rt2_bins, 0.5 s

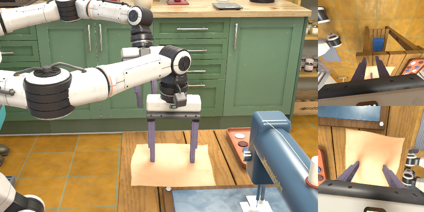R 592 -258 813, 0 0 -100, -98 21 0, 90. L 563 -38 875, 0 -41 -91, 100 0 0, 35. Camera 389 -1086 1325, 18 90 -40, 98 -20 0

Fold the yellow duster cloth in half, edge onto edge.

0 128 128 132 128 128 128 76 128 128 128 128 128 128 186
